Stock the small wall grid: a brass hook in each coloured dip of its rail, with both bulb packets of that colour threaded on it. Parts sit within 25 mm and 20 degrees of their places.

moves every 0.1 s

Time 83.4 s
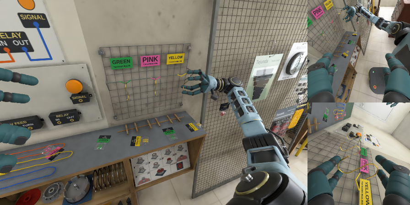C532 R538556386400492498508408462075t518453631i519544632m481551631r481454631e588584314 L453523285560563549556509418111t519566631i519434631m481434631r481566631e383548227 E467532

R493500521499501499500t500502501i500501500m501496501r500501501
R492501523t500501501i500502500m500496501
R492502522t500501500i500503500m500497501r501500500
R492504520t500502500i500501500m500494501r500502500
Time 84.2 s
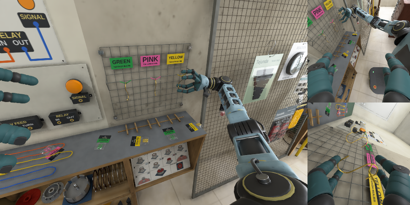C532 R535561398400493499507408462075t519453631i519544632m481550631r481454631e578578324 L453523284560563549556509418111t519566631i519434631m481434631r481566631e384548227 E467532

R498510501
R499507500
R499504499
hold
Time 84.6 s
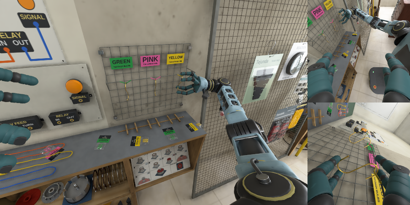C532 R535563398400493499507408462075t519453631i519544632m481550631r481454631e577578324 L453523284561563549556509418111t519566631i519434631m481434631r481566631e384548227 E467532

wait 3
Rt500502500m501496501r500502500
Rt500501500m500499500r500501500
Rt500499500i500501500m500501500r500499500
Rt500496500i500504500m500503500r500496500
Rt500494500i500506500m500505500r500494500
Rt500489500i500513500m500509500r500488500
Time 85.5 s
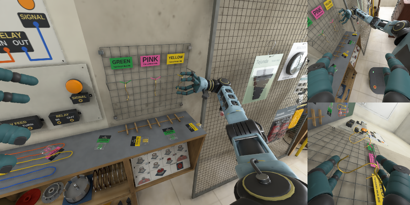C532 R534563398400493499507408462081t519449631i519547632m481554631r481451631e577578324 L453523284561563549556509418111t519566631i519434631m481434631r481566631e384548227 E467532

Rt500492500m500505500r500491500
Rm500502500
Ri500504499
hold
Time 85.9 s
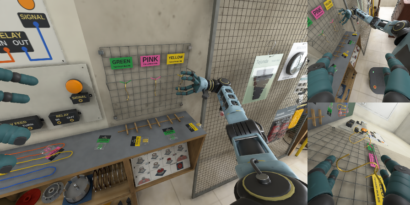C532 R534563398400493499507408462099t519442631i519557632m481559631r481443631e577578324 L453523284561563549556509418111t519566631i519434631m481434631r481566631e384548227 E467532

hold
hold
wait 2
R499499497
hold
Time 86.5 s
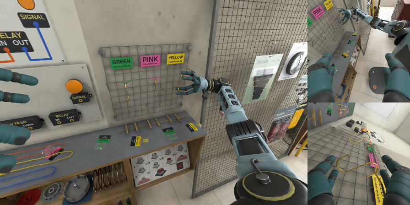C532 R534563398400493499507408462100t519442631i519558631m481558631r481442631e577579324 L453523284561563549556509418111t519566631i519434631m481434631r481566631e384548227 E467532

hold
hold
hold
R508499494
R517500489499500500500t500505500i500494500m500493500r500505500e514499493
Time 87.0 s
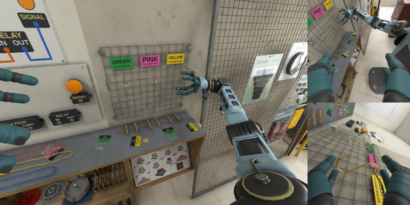C532 R535563398400493499507408462100t519442631i519558631m481558631r481442631e577579323 L453523284561563549556509418111t519566631i519434631m481434631r481566631e384548227 E467532

R529501480494500498500t500511500i500488500m500487500r500511500
R536502471486501494500t500511500i500488500m500487500r500511500
R531502469471502488500t500511500i500488500m500488500r500511500
R522501471458504483500t500504500i500495500m500494500r500504500e536492471
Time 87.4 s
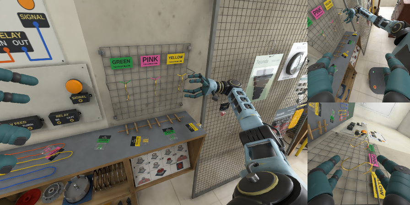C532 R545565391400498501501403475077t519453631i519546631m481546631r481453631e588579316 L453523284561563549556509418111t519566631i519434631m481434631r481566631e383548227 E467532

R511501476448508481500t500504500i500495500m500495500r500504500
R506502480444512480500t500504500r500504500
R503503483443517481500t500502500i500496500m500496500r500503500
R502503484444521482500t500503500i500494500m500494500r500505500
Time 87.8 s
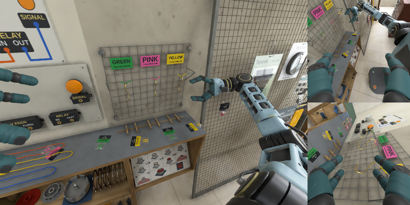C532 R548566385403522507481408534068t519458631i519542631m481541631r481457631e597576308 L453523285561563549556509418111t519566631i519434631m481434631r481566631e383548227 E467532

R502504485445525483500t500501500i500497500m500497500r500502500
R502506487447529484500i500501500m500502500
R501510489449533485500m500503500
R501514490450536486500
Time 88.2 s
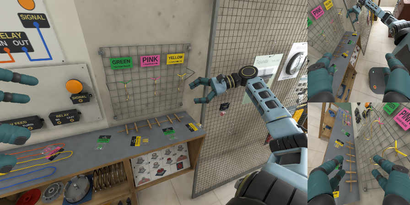C532 R549568382411543513484442580064t519459631i519539631m481539631r481459631e601575304 L453523285561563549556509418111t519566631i519434631m481434631r481566631e383548227 E467532

R501520492453540488500
R501526494455543489500
R501534496458546490500
R501540498460547491500e505499492
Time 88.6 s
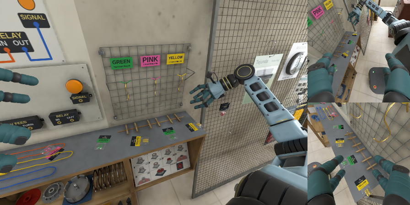C532 R550577380428566522526496597066t519459631i519541631m481540631r481459631e602575301 L453523285561563549556509418111t519566631i519434631m481434631r481566631e383548227 E467532

R501546500464547492500e505498492
R501549502469544493500e504497494
R501544502477537494500e503497496
R501536502484528496500
